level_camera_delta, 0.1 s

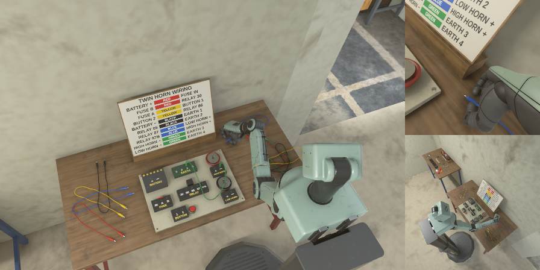R 189 1575 1027, -11 99 -10, -66 0 75, 13, tips 22 33 128, 24 77 130, 8 54 82, -14 51 74. Base. Camera 1574, 2 83 56, 100 -3 0

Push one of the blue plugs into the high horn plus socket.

R500500500500500500498t500501500i500500500m499499506r500498505
